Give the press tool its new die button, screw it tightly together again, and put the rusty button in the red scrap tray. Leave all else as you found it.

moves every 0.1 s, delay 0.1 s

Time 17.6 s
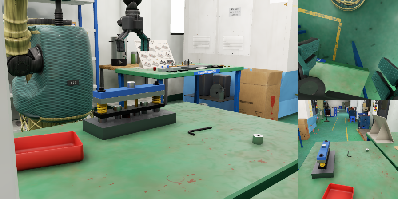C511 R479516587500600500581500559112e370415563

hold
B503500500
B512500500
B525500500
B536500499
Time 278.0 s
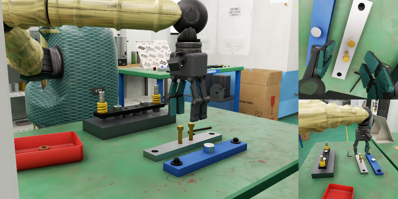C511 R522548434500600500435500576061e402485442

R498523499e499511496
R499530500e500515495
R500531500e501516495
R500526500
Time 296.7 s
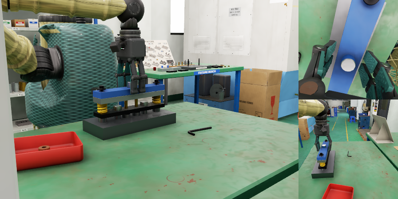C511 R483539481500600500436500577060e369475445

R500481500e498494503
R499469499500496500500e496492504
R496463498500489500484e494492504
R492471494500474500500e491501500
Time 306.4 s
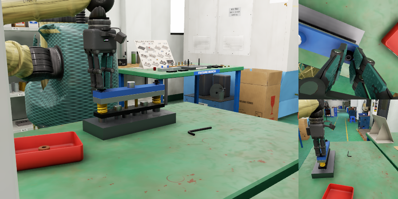C511 R463533465500600500435500424017e347496441

R500501500500465500500
R500500500500488500483
R501500501500515500500e500500500
R500500501500538500500
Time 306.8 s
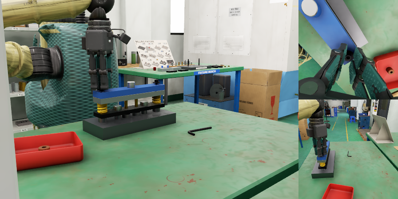C511 R463533465500600500480500402015e348499440

R500501501500550500500e498491503
R500501501500553500500
R500501501500553500500e498491503
R500501501500553500500
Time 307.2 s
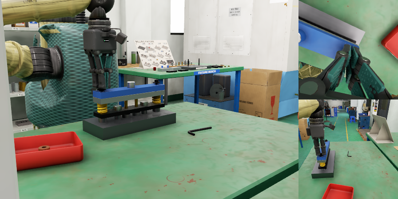C511 R463533465500600500425500434003e347495441

R501501501500553500500e498491503
R501501501500553500500
R500501501500553500500e498491503
R500501501500552500500
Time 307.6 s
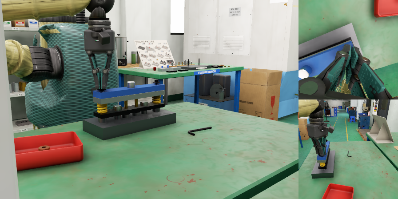C511 R463533465500600500400500507003e346491443

R500501501500552500500e498490504
R500501501500552500500
R500501501500552500500e499490504
R500501501500553500500
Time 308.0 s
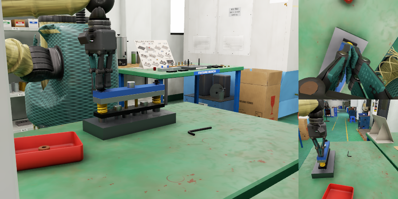C511 R463533465500600500434500575003e345486444

R500501501501553500500e498490504
R500501501500552500500
R500501501500552500500e499489505
R500501501500552500500
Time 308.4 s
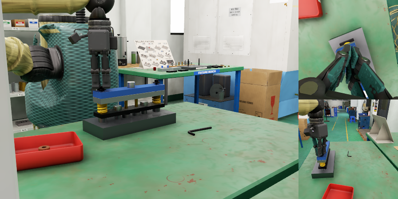C511 R463533465500600500507500600003e344481446

R500501501500552500500e499489505
R500501501500553500500
R500501501500553500500e499489505
R500501501500552500500
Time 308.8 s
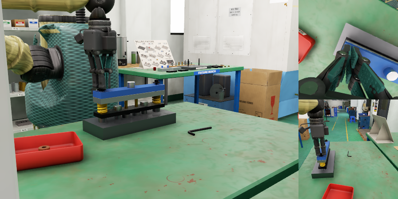C511 R463533465500600500575500566003e344476449

R500500501500552499500e499487507
R500500501500552500500
R500500501500552500500e500487507
R500500501500552500500
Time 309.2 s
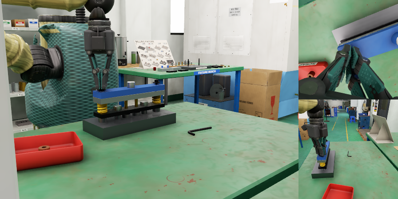C511 R463533465500600500600500494003e344470452

R500500501500552500500e500485508
R500500501500541500500
R500500501500520500500
hold
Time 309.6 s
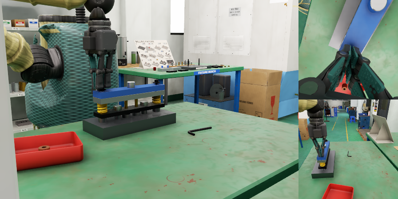C511 R463533465500600500571500430003e344464455

hold
R500500500500499500511
R500499500500494500500
R500499500500475500500e499510495
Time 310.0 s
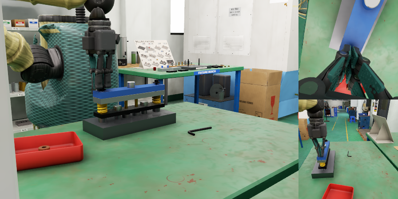C511 R463533465500600500568500427004e344463456

R501499500500456500500
R501500500500448500500e500517491
R501499501500447500500
R500500501500447500500e501516491
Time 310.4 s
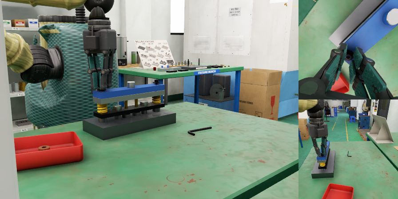C511 R463533465500600500596500472017e343468453

R500499500500448500500
R500501500500448501500e501515492
R501500501500448500500
R501500500500448500500e501515493
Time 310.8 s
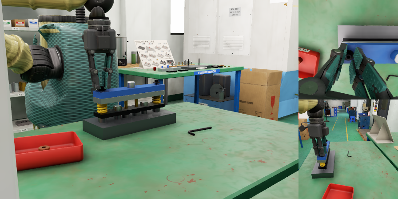C511 R463533465500600500587500548017e344474450

R500500500499448500500
R500500501500448500500e502513494
R500500501500448500500
R501500500500448500500e502513494
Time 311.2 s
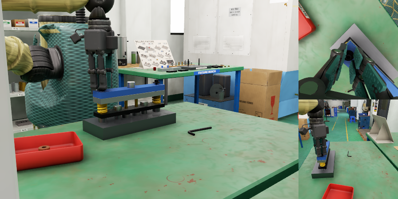C511 R463533465500600500528500596017e344480447

R500500500500448500500
R500500500500448500500e502513495
R500500501499448500500
R500500501499448500500e503511496
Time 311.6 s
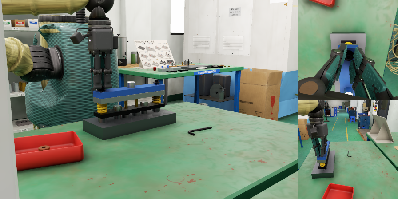C511 R463533465500600500453500588017e345485445

R501500501500448500500e503513495
R501500500500448501500
R500500500500448501500e503512495
R500500501500448500500
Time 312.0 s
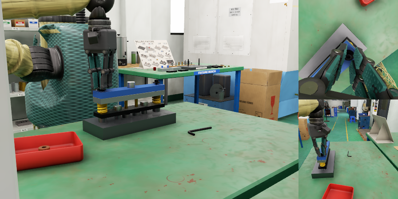C511 R463533465500600500404500529017e346490443

R500501501500448500500e502512496
R500500500500448500500
R501501500500448500500e503512496
R501500501500448500500
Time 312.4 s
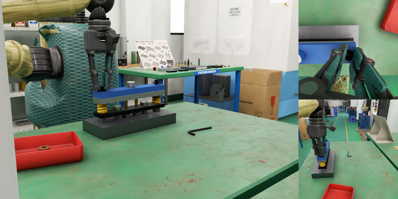C511 R463533465500600500411500454017e347495441

R500501501500448500500e503510497
R500501500500450500500
R500501500500466500500
R500500501500487500483
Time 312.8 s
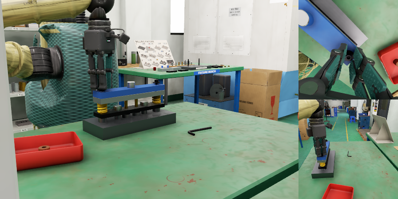C511 R463533465500600500468500405017e347499440

R501500501500515500500e501500500
R501500501500538500500
R501500501500550500500e499492502
R500501501500553500500
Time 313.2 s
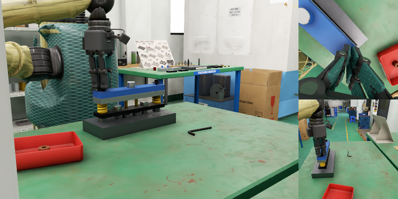C511 R463533465500600500455500411004e347498440

R500501501500553500500e498491503
R500501501500553500500
R501501501500553500500e498491503
R501501501500553500500
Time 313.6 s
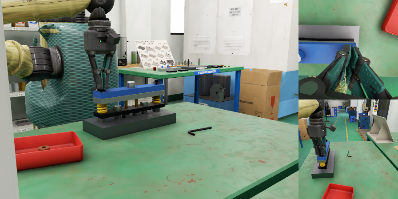C511 R463533465500600500405500469003e346494442

R501501501500552500500e498491503
R500501501500552500500
R500501501500552500500e498490504
R500501501500553500500
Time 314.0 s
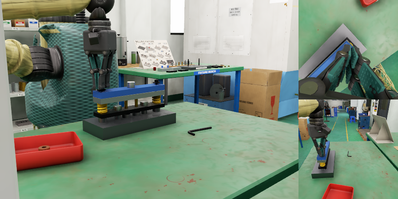C511 R463533465500600500411500545003e345489443

R501501501500553500500e499491503
R501501501500552500500
R501500501501552500500
R500500500500552500500e497489505
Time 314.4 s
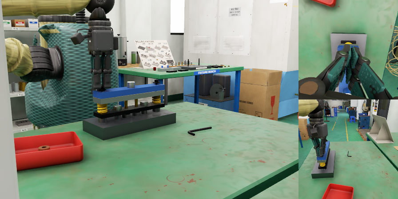C511 R463533465500600499468501595003e345485445

R500500500500552500500
R500500500500553500500e498489505
R500500501500553500500
R501500501500552500500e499488505
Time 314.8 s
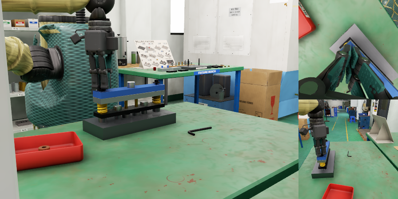C511 R463533465500600500544500590003e344479447

R500500501500552500500
R500500500500552500500e499488506
R500500500500552500500
R500500500500552500500e499487507
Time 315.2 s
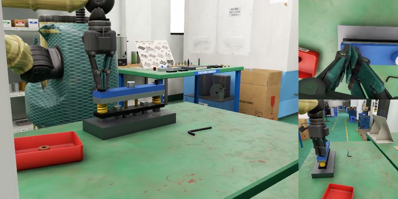C511 R463533465500600500595500532003e344474450

R500500500500553500500e500487507
R500500500500553500500
R500500500500552500500e501485508
R500500500500540500500
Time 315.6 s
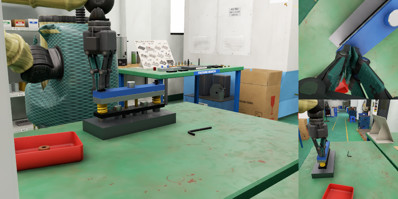C511 R463534465500600500590500456003e344467453

R500500500500520500500
hold
hold
R500500500500498500511
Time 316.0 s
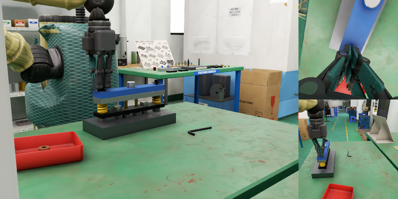C511 R463534465500600500568500426003e344464455

R500499500499494500500
R500499500499476500500e500509495
R501499501500456500500
R501500500500448500500e501517491
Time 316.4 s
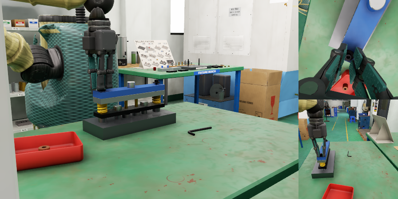C511 R463533465500600499579499438017e343465454

R501499500500447501500
R500500501500448501500e501515492
R500500501500448500500
R500500500500448500500e500516492
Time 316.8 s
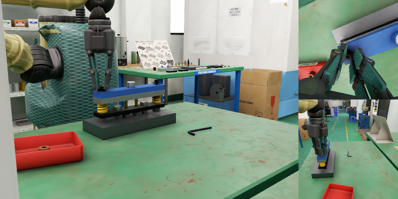C511 R463533465500600500599500511017e344472451

R500500500500448500500
R501501501500448500500e502514493
R501500501500448500500
R500500500500448501500e502513494
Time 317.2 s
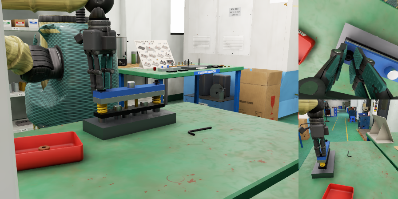C511 R463533465500600500563500578017e344478448

R500500500500448500500
R500500500500448500500e502513495
R500499501499448500500
R501500501500448500500e503513494
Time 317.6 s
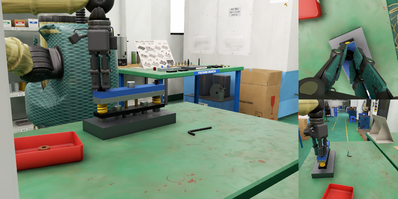C511 R463533465500600500490500599017e344483446

R501500501500448500500
R500501500500448500500e502511496
R500500500500448500500e502512496
R500500500500448500500
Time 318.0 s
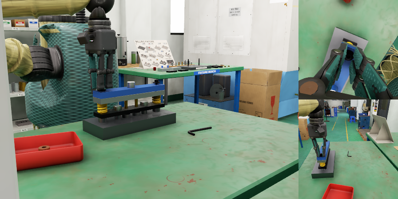C511 R463533465500600500423500564017e345488444

R500500501500448500500e503511496
R500500501499448500500
R501500501500448500500e504511496
R501500501500448500500
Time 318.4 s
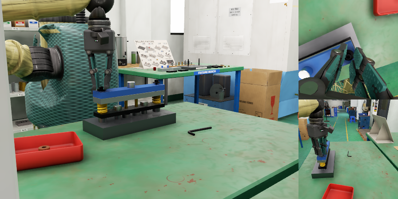C511 R463533465500600500400500491017e346493442

R501501500500448500500e503512496
R500501500500448500500
R500501500500448501500e503511496
R500501500499449500500
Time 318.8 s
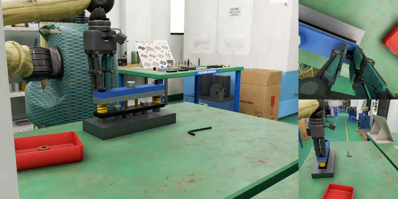C511 R463533465500600500435501424017e347497441

R501501501500466500500
R500500501500488500483
R500500501500515500500e500500500
R500500500500538500500
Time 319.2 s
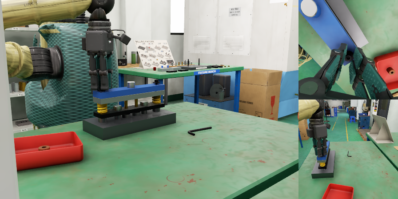C511 R463534465500600500479500402016e348499440

R501500501500550500500e499492502
R501501501500553500500
R501501501500553500500e498491503
R500501501500553500500
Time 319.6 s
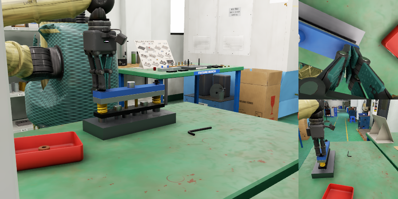C511 R463533465500600500424500435003e347496441

R500501501500552500500e498491503
R500501501500552500500
R501501501500553500500e498490503
R501501501500553500500
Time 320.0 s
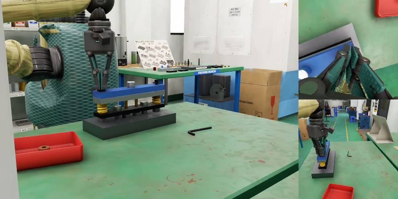C511 R463534465500600500400500507003e346492442

R501501501500553500500e498489504
R500501501500553500500
R500500501500552500500e498491504
R500500501500552500500
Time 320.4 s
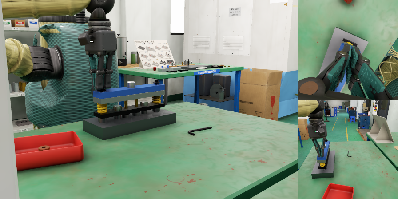C511 R463534465500600500435500576003e345487444

R500500500500552500500e498490504
R501500501500553500500
R501500501500553500500e498489504
R500500501500552499500
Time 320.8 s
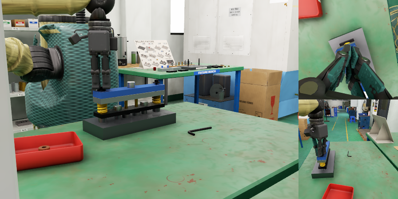C511 R463534465500600500507500600003e345482446

R500500500500552499500e497490505
R500500500500552500500
R500500500500552500500e499488506
R501500500500552500500
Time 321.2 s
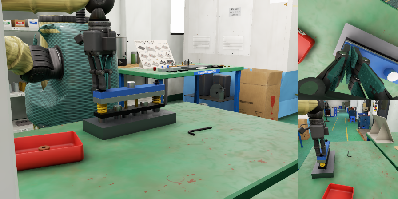C511 R463534465500600500575500566003e344477448

R501500500500553500500e500487506
R500500500500553500500
R500500500500552500500e499486507
R500500500500552500500
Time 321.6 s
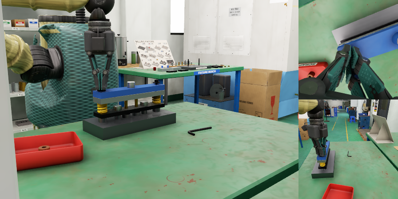C511 R463534465500600500600500493003e344471451

R500500500500552500500e500486508
R500500500500541500500
R500500500500520500500
hold
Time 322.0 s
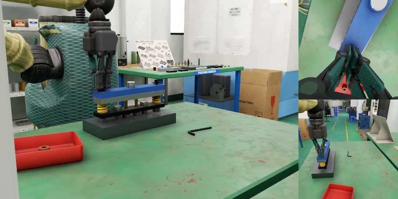C511 R463534465500600500571500430003e344465455

hold
R500499500500499500511
R500499500500494500500
R500499500500475500500e500509495
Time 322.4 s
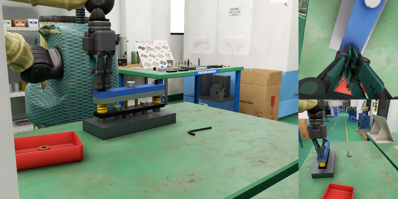C511 R463534465500600500568500427004e344465455

R501499501500456500500e500515491
R501499501500448500500
R500499500500447500500e500515492
R500500501500448500500
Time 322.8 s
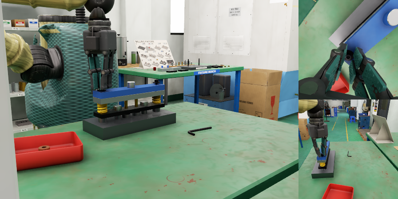C511 R463533465500600500596500473017e344469452

R500501500500448500500e501516492
R501500500500448500500
R501500500500448500500e502514493
R500500501500448500500
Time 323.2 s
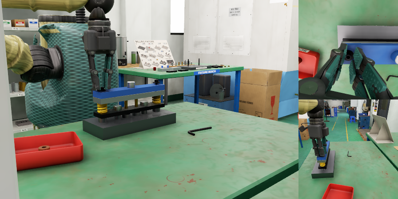C511 R463533465500600500588500548017e344475449

R500500501500448500500e502514494
R500500501499448500500
R501500500499448500500e502514494
R500500500500448500500
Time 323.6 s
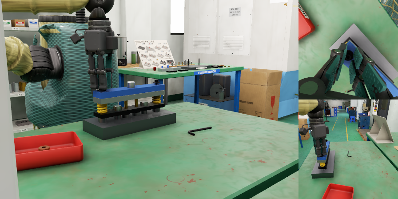C511 R463533465500600500528500596017e344481447

R500501500500448501500e502512495
R500500501500448500500
R501500501500448500500e503512495
R500499500500448500500
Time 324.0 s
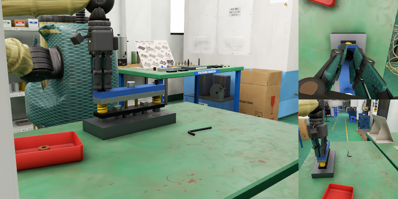C511 R463533465500600500453500588017e345486445

R501500500500448500500e503513495
R501500501500448500500
R500501501500448501500e503510496
R500500501500448500500
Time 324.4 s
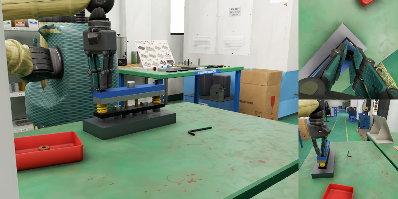C511 R463533465500600500404500529017e346491443

R500500500500448500500e502512496
R500500500500448500500
R501501500500448500500e503512496
R501501501500448500500
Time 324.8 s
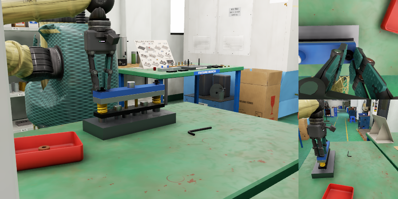C511 R463533465500600500411500454017e347495441

R500501501500448500500e503510497
R500501500500450500500
R500501500500466500500e502508498
R501500501500486500483
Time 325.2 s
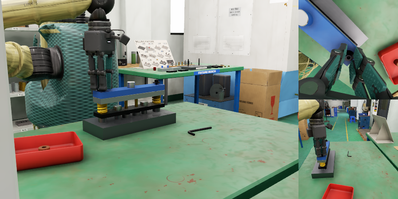C511 R463534465500600500468500405017e348500440

R501500501500498500500
R500500500500502500500
R500500501500503500500
hold
